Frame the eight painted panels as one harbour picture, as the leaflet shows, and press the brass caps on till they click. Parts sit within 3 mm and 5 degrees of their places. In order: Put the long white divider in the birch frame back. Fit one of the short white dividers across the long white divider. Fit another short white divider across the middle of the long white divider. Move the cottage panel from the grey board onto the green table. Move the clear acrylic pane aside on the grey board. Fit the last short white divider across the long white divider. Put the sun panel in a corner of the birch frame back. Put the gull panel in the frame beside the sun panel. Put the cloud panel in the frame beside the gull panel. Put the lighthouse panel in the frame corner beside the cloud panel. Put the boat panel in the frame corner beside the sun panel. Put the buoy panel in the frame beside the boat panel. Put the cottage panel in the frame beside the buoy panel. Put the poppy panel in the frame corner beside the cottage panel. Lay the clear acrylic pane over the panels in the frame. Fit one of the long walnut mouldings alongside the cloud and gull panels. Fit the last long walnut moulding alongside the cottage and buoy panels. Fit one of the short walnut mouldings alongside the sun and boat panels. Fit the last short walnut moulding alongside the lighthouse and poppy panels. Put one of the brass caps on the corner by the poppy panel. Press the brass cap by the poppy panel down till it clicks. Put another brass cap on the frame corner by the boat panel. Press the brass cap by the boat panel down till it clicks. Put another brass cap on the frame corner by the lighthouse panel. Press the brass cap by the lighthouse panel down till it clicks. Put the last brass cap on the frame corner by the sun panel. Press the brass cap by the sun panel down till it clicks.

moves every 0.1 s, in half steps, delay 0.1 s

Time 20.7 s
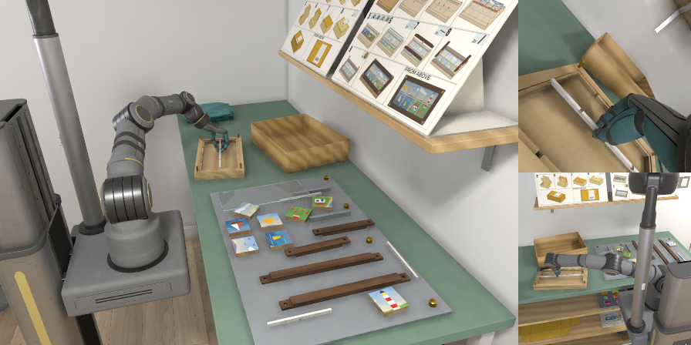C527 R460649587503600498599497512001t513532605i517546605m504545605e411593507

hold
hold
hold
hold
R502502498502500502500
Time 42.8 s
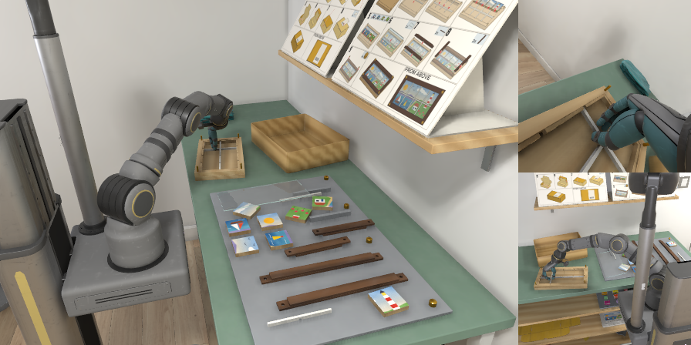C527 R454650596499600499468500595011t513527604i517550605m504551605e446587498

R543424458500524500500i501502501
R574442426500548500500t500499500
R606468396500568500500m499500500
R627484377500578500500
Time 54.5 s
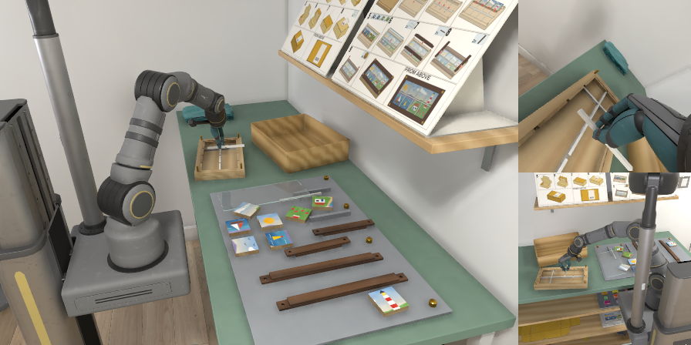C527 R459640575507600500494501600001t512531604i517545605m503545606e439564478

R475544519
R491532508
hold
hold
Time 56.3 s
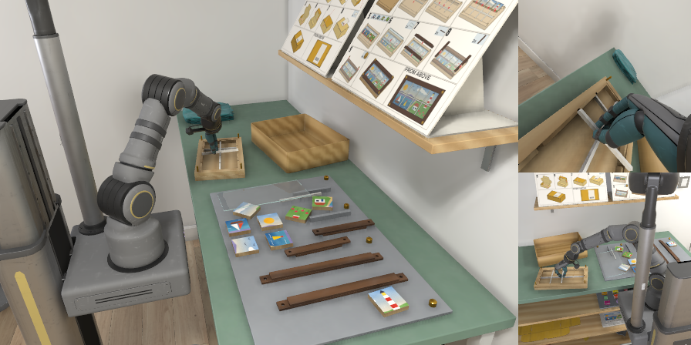C527 R455647579509600503487498599001t512531604i517545605m503545606e441568483

hold
R501500504
R499500504
R499500504
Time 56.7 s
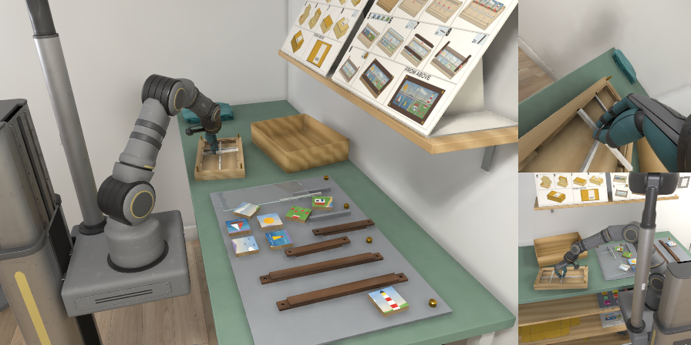C527 R455648580510599503487498599001t512531604i517545605m503545606e441568483

hold
R498500502t502508497i500496498m501497498
R498502502
R498502500501500504500
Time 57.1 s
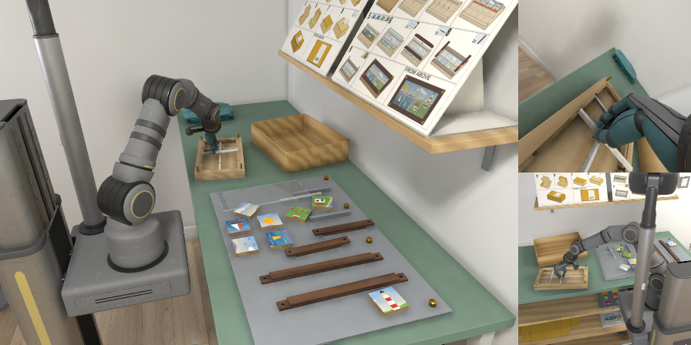C527 R454648581510599503487498599001t513531604i518545605m503545605e441568484

R500502500501500506500
R500504498500500510500e508504501
R502504498500500512500
R501504496
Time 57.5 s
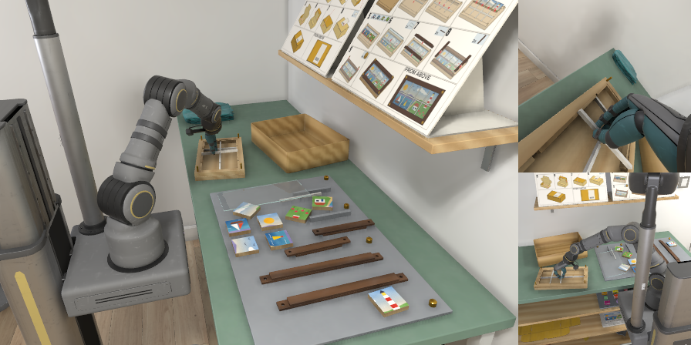C527 R454648581507600503487498599001t513531604i518545605m504545605e441569484

R503502495499500508500
R503502493
hold
R503500495
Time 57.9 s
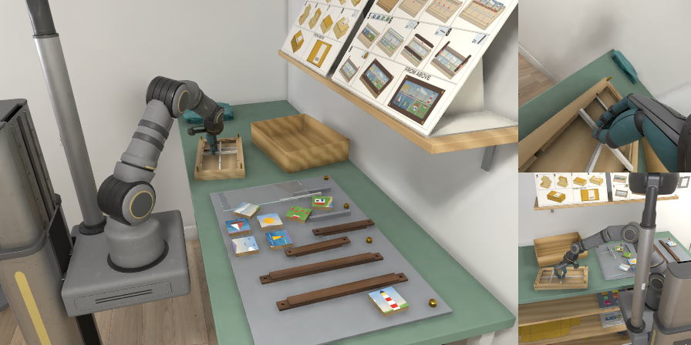C527 R454649580503600503487497599001t513531604i518545605m504545605e443569484

R503500495500500502500
R503500495
hold
hold
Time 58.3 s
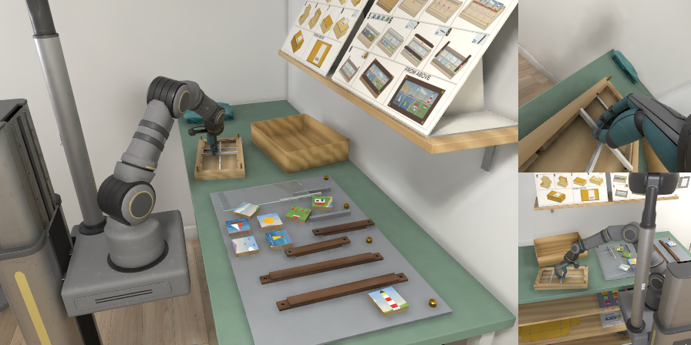C527 R455649580502600503487497599001t513532604i518545605m504545605e443569484

hold
R502500498498500502500
R502500498499500504500
Rt500506498i500495499m500496498
R500500500501500504500
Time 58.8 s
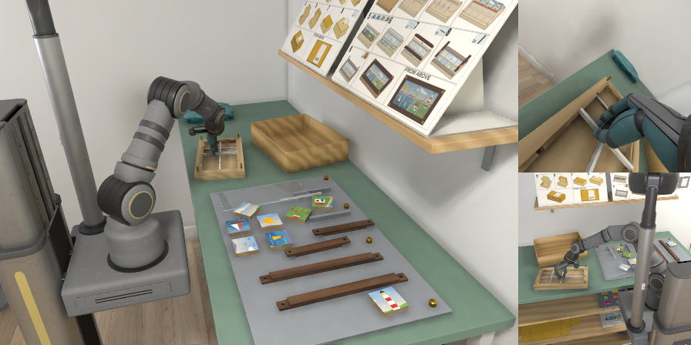C527 R455649580501600503487498599001t513532604i518546605m504545605e444570484

hold
R498500500
R498500500
R498500500
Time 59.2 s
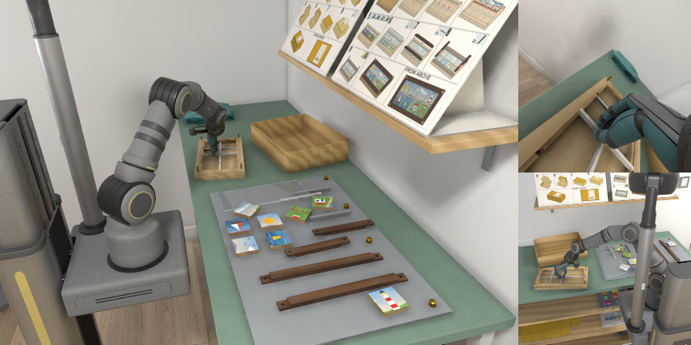C527 R455649580499600503487497599001t513532604i518545606m504545605e444570484

R498500500
hold
hold
R500502498502500500500
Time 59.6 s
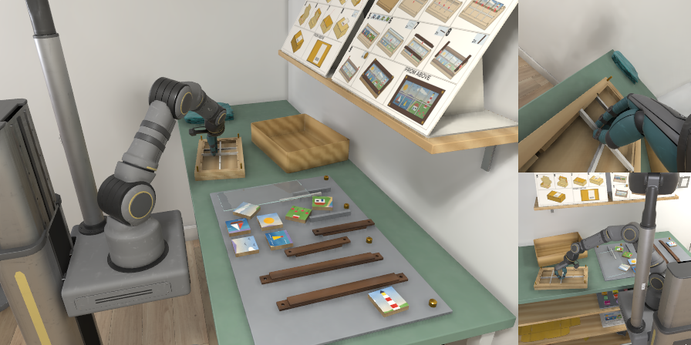C527 R454650580499600503487497599001t513531604i518545606m504545605e444570484

R502504498504500497500
R502506500
R502506500
R500504500
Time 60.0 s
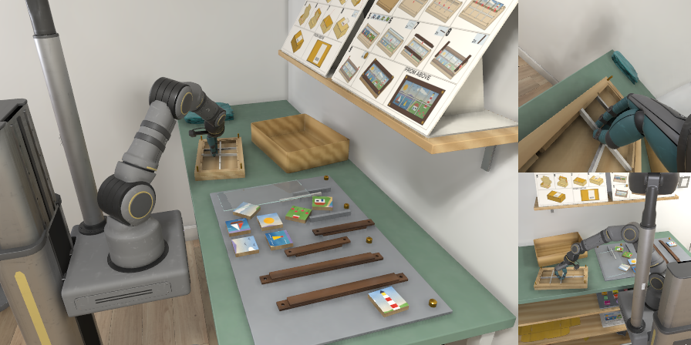C527 R454650580500600504487496599001t513531604i518545606m504544605e445570484

R496504499
R495502497
R497502496
R501502496t502508498m500498499
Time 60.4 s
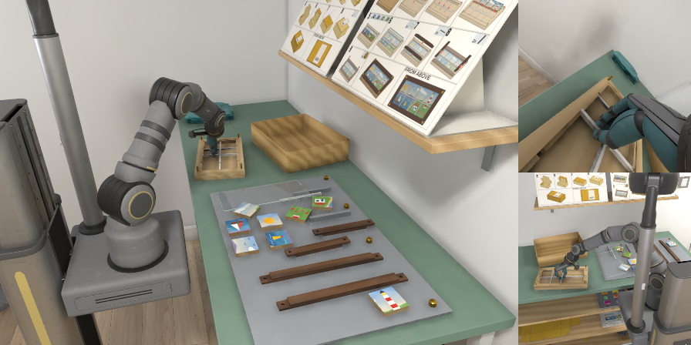C527 R454651580501600504487496599001t512531604i518545606m504544605e445570484

R504502497
hold
R500504500t502506499i499497499
R500502500t500502500i500499500m500499500
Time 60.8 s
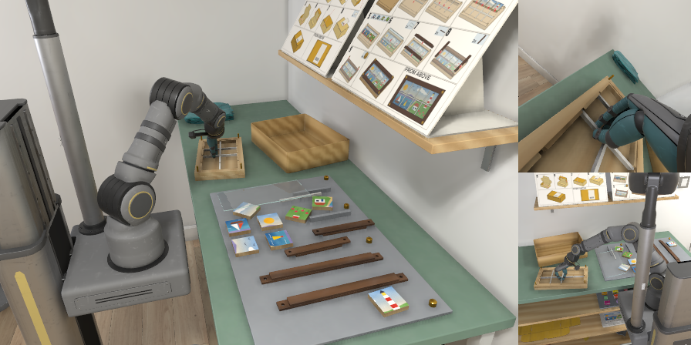C527 R454651580501600504487496599001t513531604i518545606m503545605e445570484

Rt500499500i500501500m500501500
Rm500501500
Rt500498500i500502500m500502500
Rt500497500i500503500m500503500
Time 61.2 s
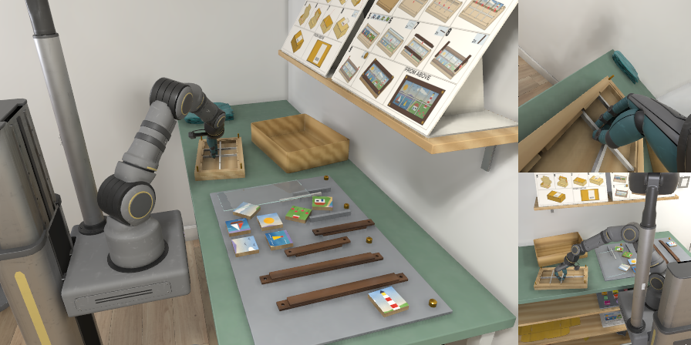C527 R454652580501600504487496599003t513530604i518546606m503546605e445571484

Rt500495500i500504500m500504500
Rt500495500
Rt500495500
Rt500495500
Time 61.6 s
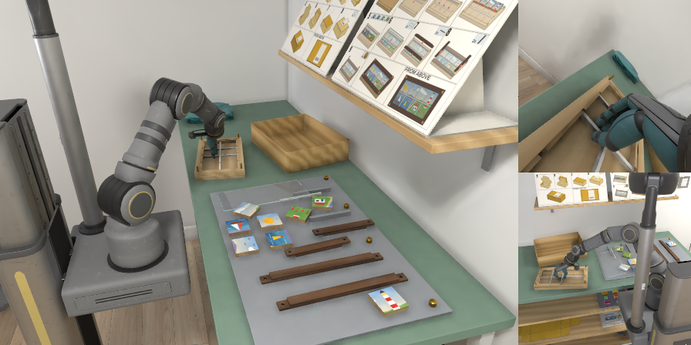C527 R454652580501600504487496599010t512527604i518550606m503550605e445571484

hold
hold
hold
R502486498
R504470497t501495501i500507500m500505500
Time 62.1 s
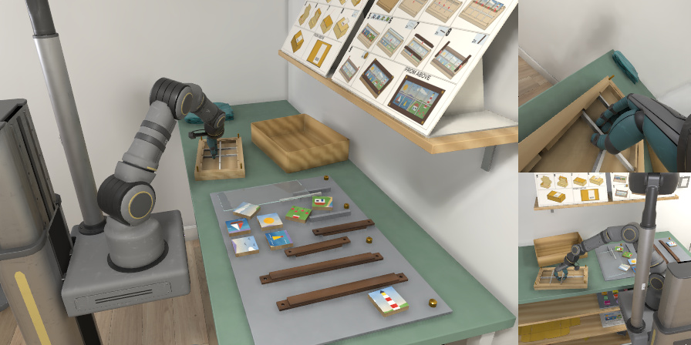C527 R454652580501600504487496599013t512524604i518550606m503550605e445571484

R509440492502502500500t501490501i500513499m500511500
R519418482502508500500t500487500i500515499m500515500
R551426453500528500500t500485500i500516500m500517500
R583446419498550502500t500483500i500516500m500518500
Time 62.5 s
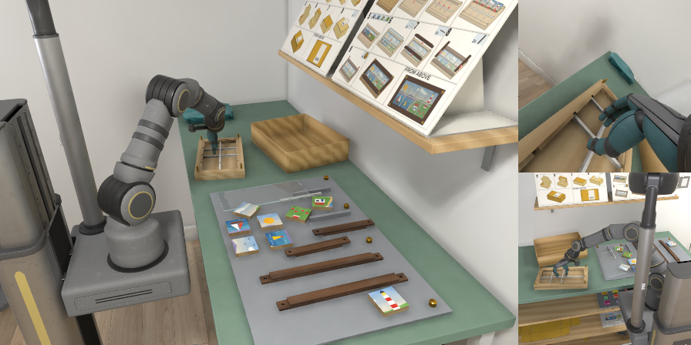C527 R456644579501600505489495599037t513513604i518564605m503563605e443568482

R615472389498570502500t500487500i500513500m500514500
R632486372498582502500t500493500
R641494364498586502500
R644496361498588502500
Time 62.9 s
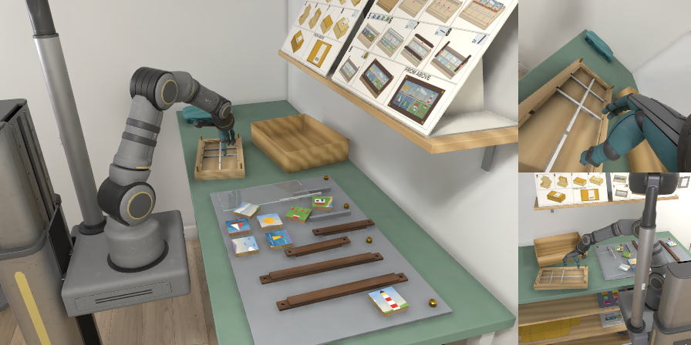C527 R471639564501600504522496597067t513499604i518579605m503579605e438561473

R648498359498588502500
R648498359498588502500
R648498359498590502500
R648498359498590502500
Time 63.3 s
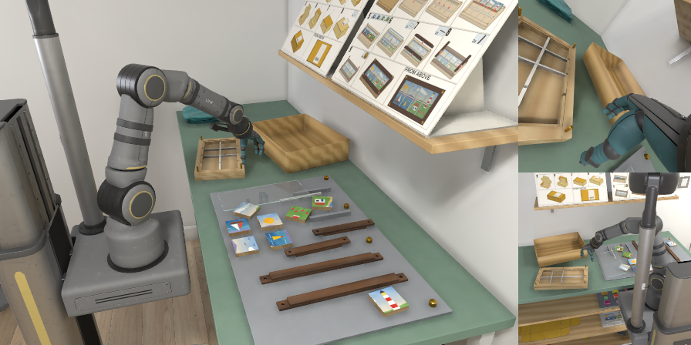C527 R492639543501600503563497578068t513499605i518579605m503579605e434557466

R648500357498590500500
R650500358498588500500
R650500358496588501500
R648500359496588501500
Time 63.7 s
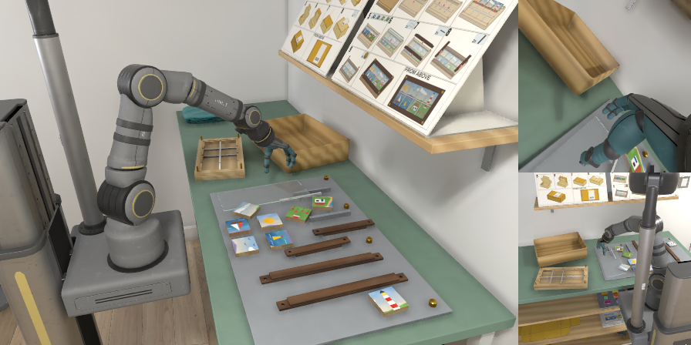C527 R514639522500600502591499542068t513499605i518579605m503579605e434557466

R645500363496586501500e541534552
R634504373496580501500
R606522398498564500500
R575542428498544500500
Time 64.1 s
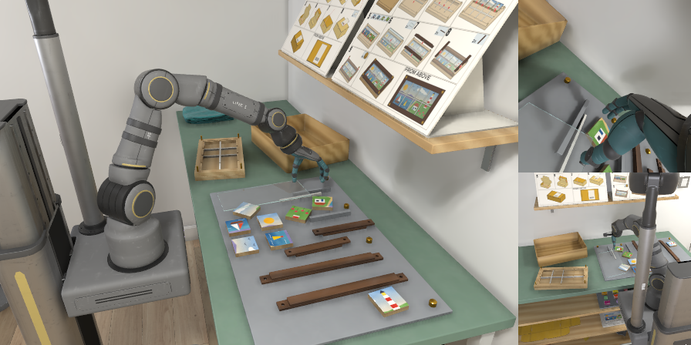C527 R534639502499600501600501500068t513499605i518579605m503579605e440561472

R543554458498526498500
R523554478
R508540490
hold
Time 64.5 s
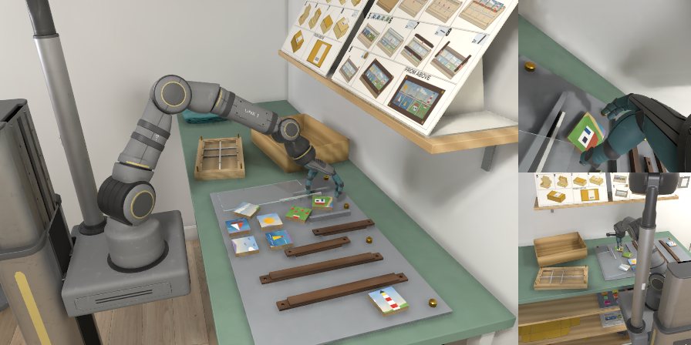C527 R541646495500600500599500485068t513499605i518579605m503579605e446566477

hold
R500502500
hold
hold
hold
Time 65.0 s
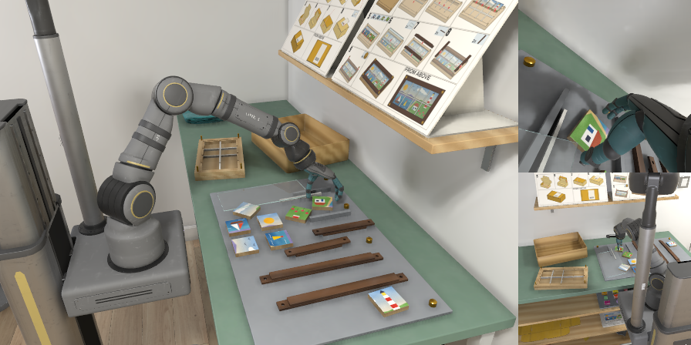C527 R541648495500600500599500485068t513499605i518579605m503579605e447568479

R502508500502500500500
R504516497
R504524497
R502524498
R500518500
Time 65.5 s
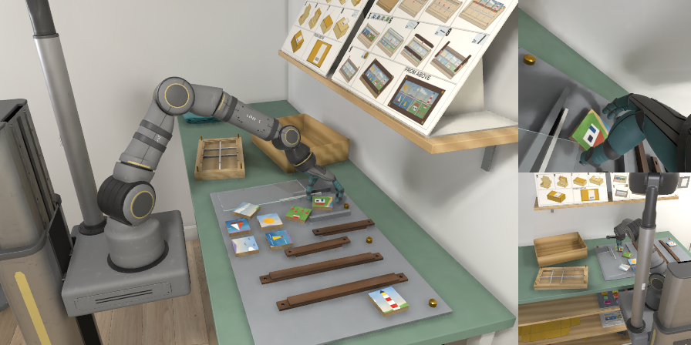C527 R542651495500600500599500485068t513499605i518579605m503579605e447568479

hold
hold
R502502498t500503500i500497500m500497500
Rt500505500i500495500m500495500
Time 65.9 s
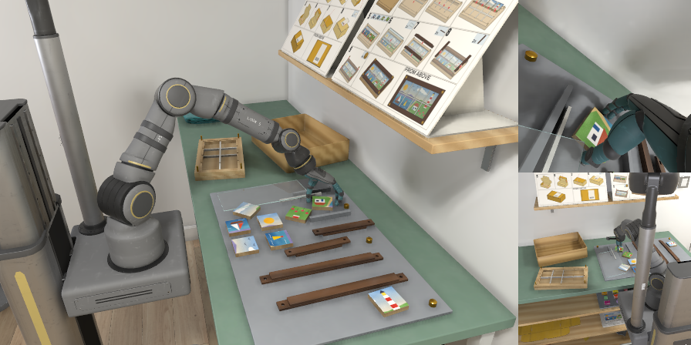C527 R542652495500600500599500485068t513499605i518579605m503579605e448569480

Rt500505500i500495500m500495500
Rt500505500i500495500m500495500
Rt500505500i500495500m500495500
Rt500505500i500495500m500495500
Rt500503500i500498500m500499500
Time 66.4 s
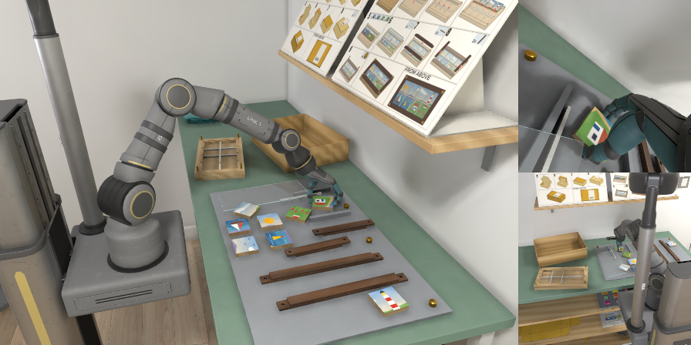C527 R542653495500600500599500485055t513504604i518572605m503572605e448569480

Rt500509500i499496500m500499500
Rt500514500i499492500m500497500
Rt500515499m500496499
Rt501515499i500490499m500494499
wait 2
R500486500
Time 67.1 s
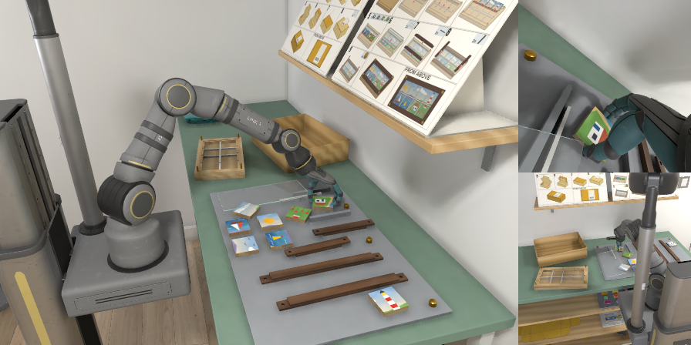C527 R542653495500600500599500485053t513506605i518571605m503572605e448569480

R500470500
R496440503
R490420510500494500500
R476422526500474500500
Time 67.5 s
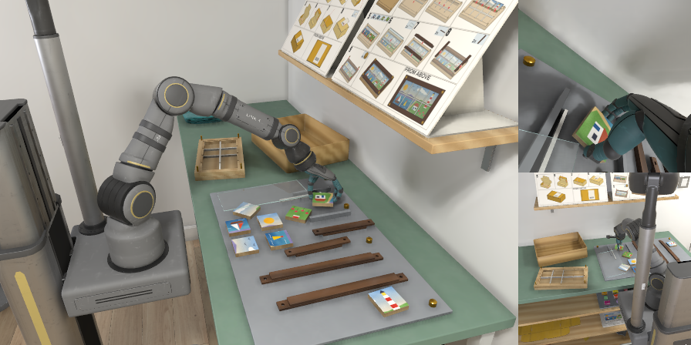C527 R542648495500600500599500485053t513506605i518571605m503572605e447568479

R461440543500448502500
R444466561500424502500
R432482575500408502500
R423492584502400500500
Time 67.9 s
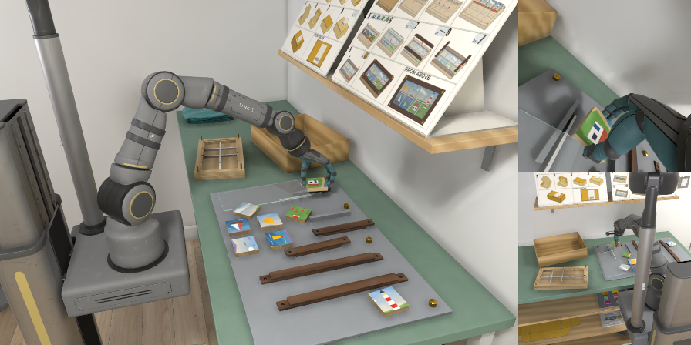C527 R536639502499600500599501510053t513506605i518571605m503572605e443562472

R420494589502398498500
R418494591502396498500
R417494594502396500500
R417496594502394500500
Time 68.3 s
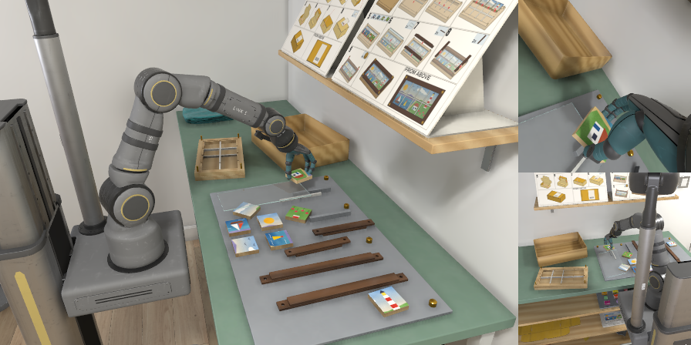C527 R524639515500600500581501558053t513506605i518571605m503572605e443559463

R417496594502394502500
R417498594502394502500
R418498591502396502500
R425502584504402501500
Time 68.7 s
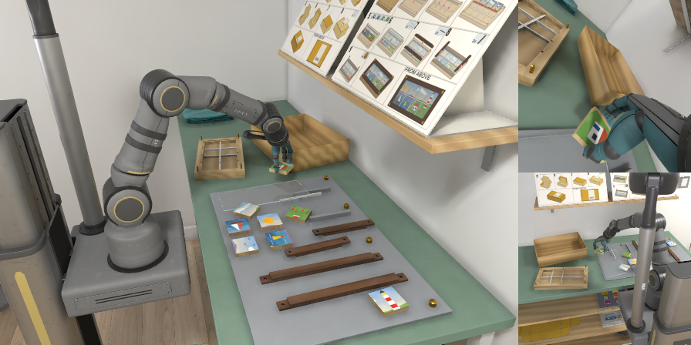C527 R512639529500600499540501592053t513506605i518571605m503572605e447560460

R435510572502412502500
R452530553502436502500
R468552536502460502500
R481560520
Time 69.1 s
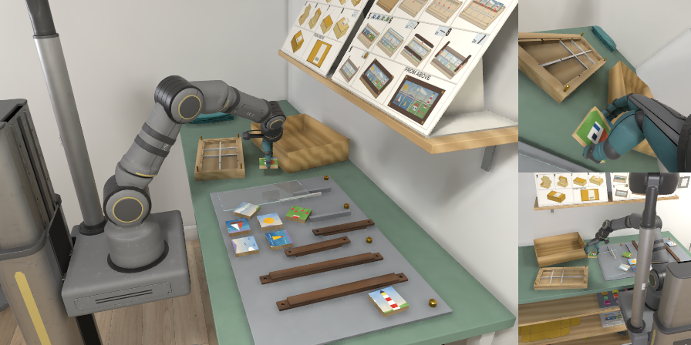C527 R503641540500600500498500600053t513506605i518571605m503572605e454565462

R492554510
R496538503
hold
hold
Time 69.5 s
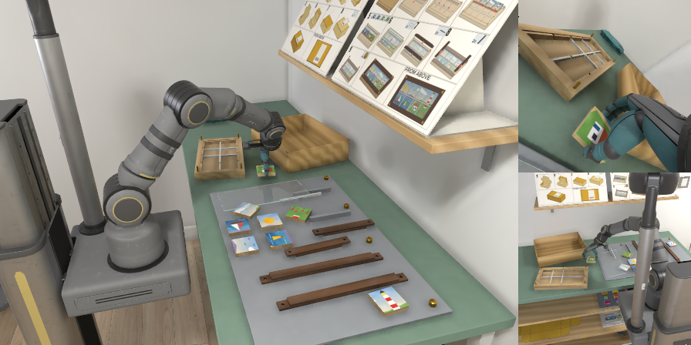C527 R501649542499600500492500600053t513506605i518571605m503572605e458568464

hold
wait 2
R500506498t500514499
R502512498500500498500
R502520498
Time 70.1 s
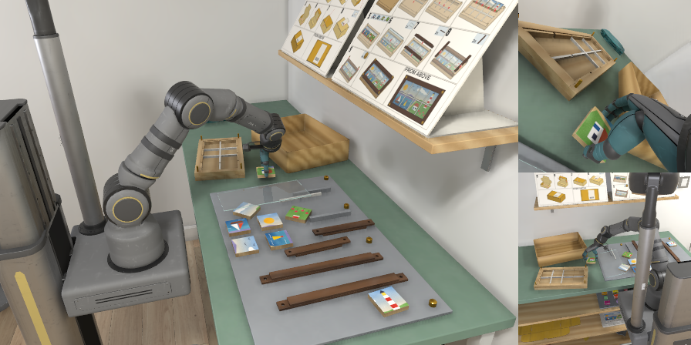C527 R501650542499600500492500600053t513506605i518571605m503572605e459569464

R502522498
R500522498
R500518498t500511500i500493500m500496500
R500512500t500504500i500498500m500499500
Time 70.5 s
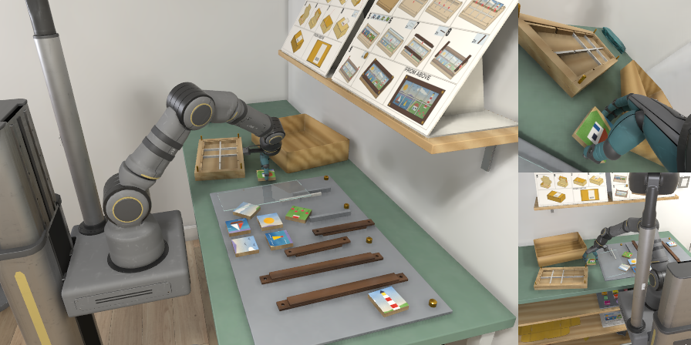C527 R501653542500600500492500600053t513506605i518571605m503572605e460569464

Rt500499500i500501500m500501500
Rt500499500i500501500m500501500
R502500498t500498500i500502500m500502500
Rt500498500i500502500m500503500
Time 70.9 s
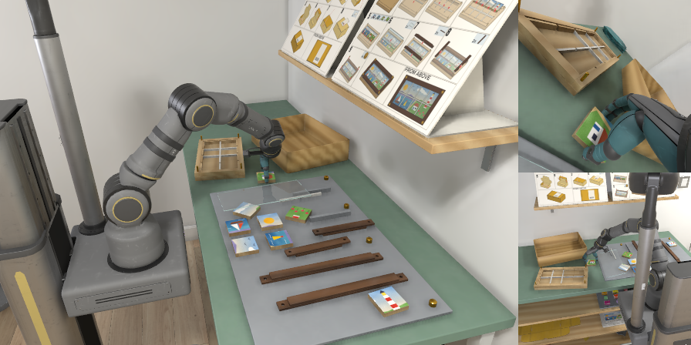C527 R501654542500600500492500600057t513504604i518573605m503573605e461570464

Rt500495500i500507500m500506500
Rt500496500
Ri500504500
hold
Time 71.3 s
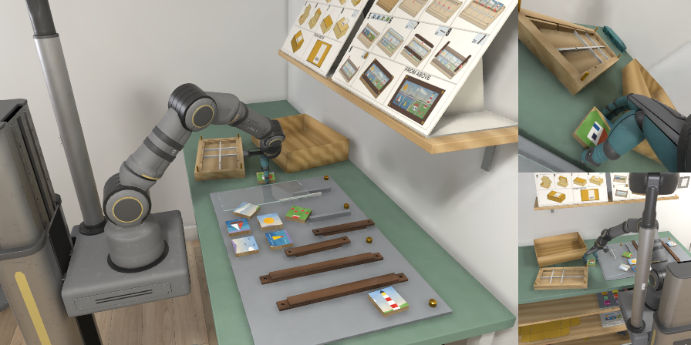C527 R501654542500600500492500600066t512500605i518579605m503578605e461570464

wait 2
R500486500
R500468500
R500438500e472478501
R500410498
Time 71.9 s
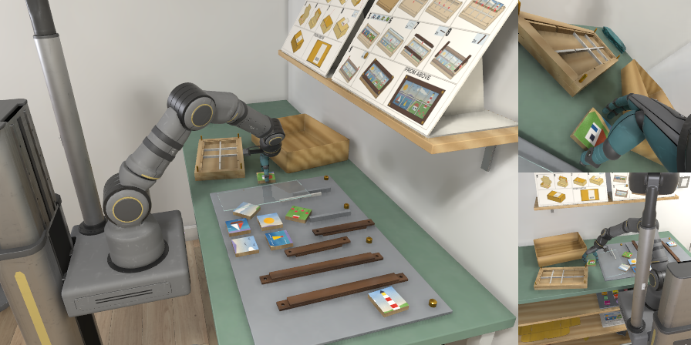C527 R501652542500600500492500600068t512499604i518580605m503579605e460570464

R502388500
R504380499500504500500t500503500i500496500m500497500
R511400502498524500500t500508500i500491500m500492500
R515432505494548503500t500512500i500487500m500488500
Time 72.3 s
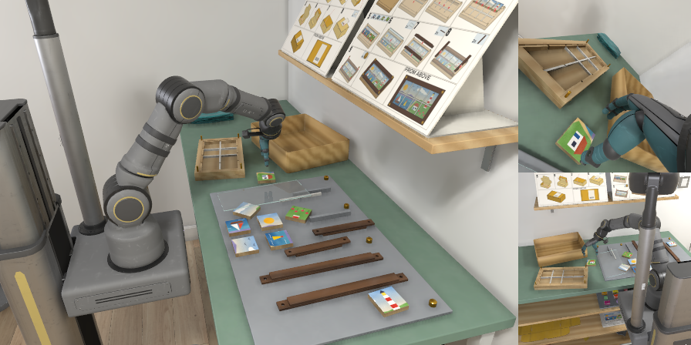C527 R501637542500600500493500600065t513500605i518577605m503578605e454565463

R522462508492572503500t500512500i500487500m500488500
R528480511492590503500t500511500i500488500m500488500
R532490511492600501500t500510500i500489500m500488500
R536494510498602498500t500510500i500495500m500495500
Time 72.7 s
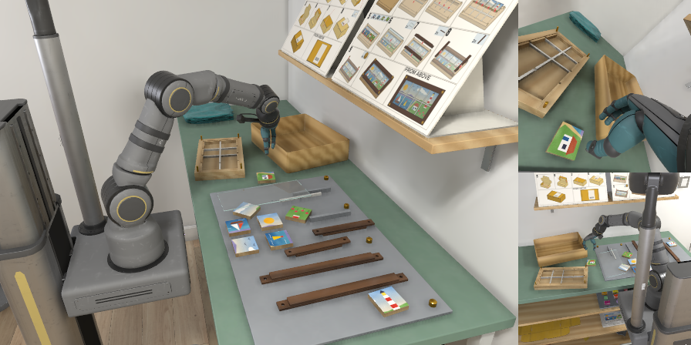C527 R504631543498600496528504596035t513514605i518561605m503563606e448562465

R542496507516584487500t500503500i500496500m500495500
R547496504538562471500t500504500
R553500499557538454500t500502499m500498499
R555502490569524439500t501507498i500495499m500497499
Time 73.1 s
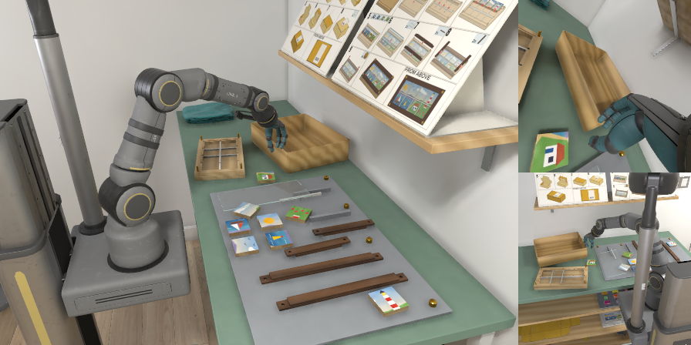C527 R511630545504600504565494576023t513521605i518556605m503556606e442561468

R551504481573516430500t500501500i500499500m500499500
R544502470573510430500t500504499i500497499m500498499
R527496457560486447500t500499501i500502500m500501500
R513494445543458468500
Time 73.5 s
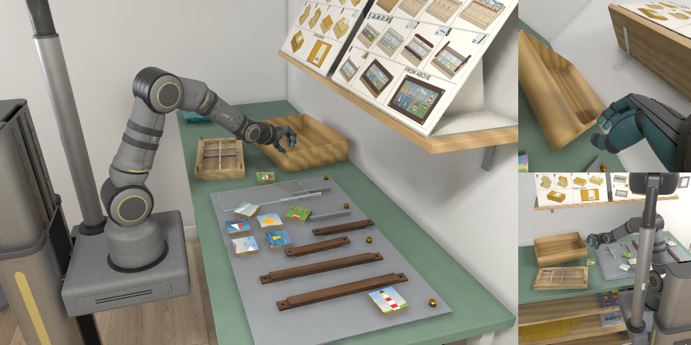C527 R520631543538585536561448560016t513525604i518553605m503554604e443559463

R498494429528434483500t500498501i500502501
R483498412517416493500
R472502397511404496500
R464506384508396499500
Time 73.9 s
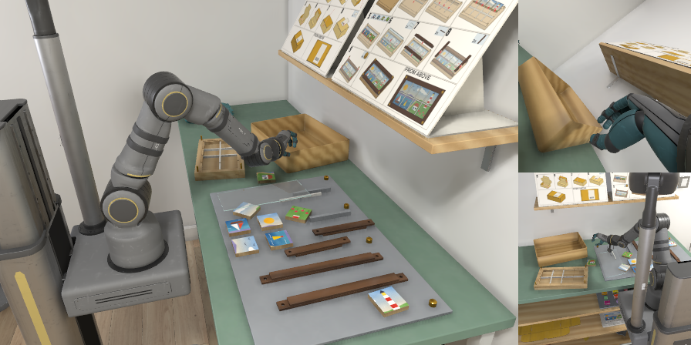C527 R520629534533573560534432564020t513523605i518556605m503556605e450561454

R463508381506396499500
R466510386504404499500
R473510401502418500500
R481508424502438500500
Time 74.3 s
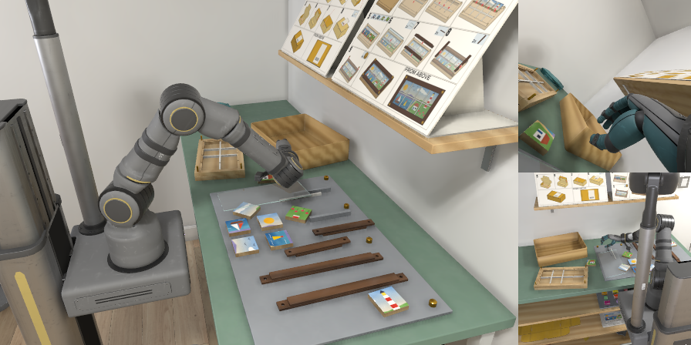C527 R513629518501570572498428570020t513523605i518555606m503556605e458565446

R489504449502458500500
R497502470500476500500
R500500486
hold
